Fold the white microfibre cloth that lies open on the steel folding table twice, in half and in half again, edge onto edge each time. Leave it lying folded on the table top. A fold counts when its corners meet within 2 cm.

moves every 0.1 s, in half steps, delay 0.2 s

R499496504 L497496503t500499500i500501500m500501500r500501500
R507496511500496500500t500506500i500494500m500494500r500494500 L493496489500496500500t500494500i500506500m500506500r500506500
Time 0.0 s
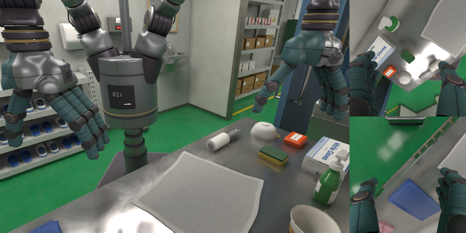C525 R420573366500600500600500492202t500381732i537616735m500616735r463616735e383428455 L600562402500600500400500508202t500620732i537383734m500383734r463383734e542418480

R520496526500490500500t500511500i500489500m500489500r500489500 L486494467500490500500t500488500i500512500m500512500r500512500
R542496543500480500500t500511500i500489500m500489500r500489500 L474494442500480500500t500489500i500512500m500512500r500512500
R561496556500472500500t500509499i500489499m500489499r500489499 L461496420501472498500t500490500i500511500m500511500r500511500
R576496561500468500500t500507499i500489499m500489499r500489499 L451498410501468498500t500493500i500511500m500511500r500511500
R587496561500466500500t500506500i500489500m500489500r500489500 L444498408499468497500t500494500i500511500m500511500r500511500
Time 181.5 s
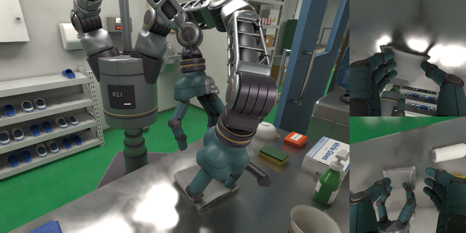C525 R522594405512597479587500549113t500428732i537569735m500570735r463569735e437437465 L529613368490594532427515433081t500559732i537445735m500449734r463449734e545489445

hold
Lt500495500m500502500r500502500
Li500504500m500503500r500503500
Lt500497500
hold
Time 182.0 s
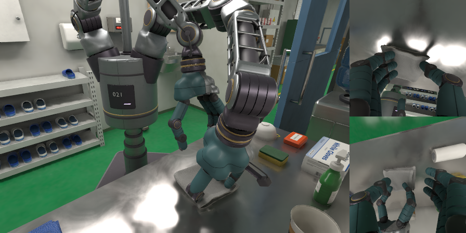C525 R522594405512597479587500549113t500428732i537569735m500570735r463569735e437437465 L529613369491594532427515434073t500554732i537448735m500452734r463452734e545489445

Li500503500m500502500r500502500
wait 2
L499488504499500502500
L499480504497500503500t500498500i500502500m500501500r500501500
L499480502496500505500t500496500i500503500m500502500r500502500
L499484504t500496499i500503499
L497488501499494502500t500496499i500503499m500503499r500503499
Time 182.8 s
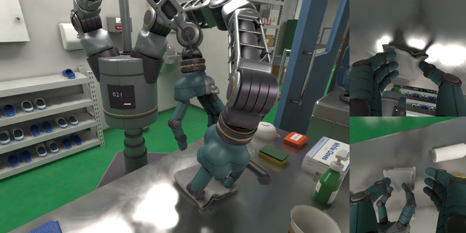C525 R522594405512597479587500549113t500428732i537569735m500570735r463569735e437437465 L529612369490595531427514434068t500551732i537452735m500456734r463455734e546487446

L496492499500490500500t500496500i500503500m500503500r500503500
L498494499501490498500t500497500i500502500
L496496499501490496500t500500501m500501501r500501501
L496496501501492498500t500496500i500504500m500503500r500503500
Li500504500m500503500r500503500
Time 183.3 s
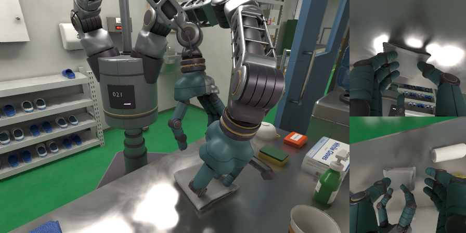C525 R522594405512597479587500549113t500428732i537569735m500570735r463569735e437437465 L529610368487595530431513429058t500546731i537456734m500459734r463459734e547486447

Lt500495500i500504500
Lt500500501i500499500m500501500r500501500
Lt500498500i500501500m500502500r500502500
L497498501501500498500t500497499i500501500
L494504498501498496500t500498499m500501500r500501500
